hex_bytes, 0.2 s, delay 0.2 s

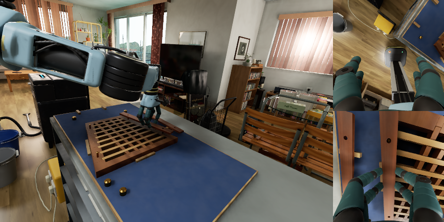R -52 311 665, 0 100 0, -56 0 -83, 22, tips 18 -18 130, 19 20 130, -19 20 130, -19 -18 130. L -645 64 742, 0 100 0, 97 0 -25, 112, tips 19 66 131, 19 -66 131, -19 -66 131, -19 66 131. Base. Camera 372, 3 35 94, 100 -8 0

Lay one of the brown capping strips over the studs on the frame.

7FB7FA83A800800800EF4800800800800800800800800800800800800800800800800800800000800800800800800800800800800800800800800800800
